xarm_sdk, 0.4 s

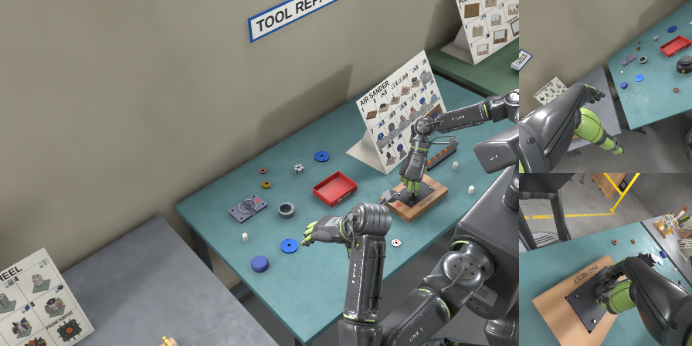R 401 -245 905, -1 -1 -100, -28 96 0, 19, tips 14 28 125, 23 61 125, 6 63 125, -10 43 56, -22 42 51. L 291 341 1248, 0 0 -100, -100 0 0, 96, tips 15 12 123, 21 -106 124, 4 -106 125, -13 -107 122, -28 -104 102. Base. Camera -196 959 2266, 55 -47 -69, -72 -69 -10
right.set_servo_cartesian([400.8, -245.0, 904.6, -179.7, -0.9, -163.7])
right.set_gripper_position(166)
right.move_thumb(14.4, 28.2, 124.5)
right.move_index(23.3, 61.2, 125.3)
right.move_middle(5.5, 62.6, 124.9)
right.move_ring(-10.0, 42.9, 56.3)
right.move_little(-21.9, 41.6, 51.3)
left.set_servo_cartesian([291.2, 341.1, 1248.1, 179.8, -0.1, -90.0])
left.set_gripper_position(850)
left.move_thumb(15.0, 12.0, 123.1)
left.move_index(21.1, -105.7, 124.2)
left.move_middle(4.0, -106.2, 125.3)
left.move_ring(-12.6, -106.9, 121.5)
left.move_little(-28.2, -104.4, 102.2)
base.move(0.0, 0.0, 0.0)

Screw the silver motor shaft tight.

right.set_servo_cartesian([400.4, -245.2, 904.6, -179.7, -1.0, -165.5])
right.set_gripper_position(33)
right.move_thumb(23.5, 61.4, 111.3)
right.move_index(21.5, 47.3, 119.3)
right.move_middle(5.2, 46.4, 117.4)
right.move_ring(-10.2, 42.3, 55.9)
right.move_little(-21.5, 41.5, 51.2)
left.set_servo_cartesian([291.0, 341.0, 1248.1, 179.8, -0.1, -90.0])
base.move(0.0, -0.1, 0.0)
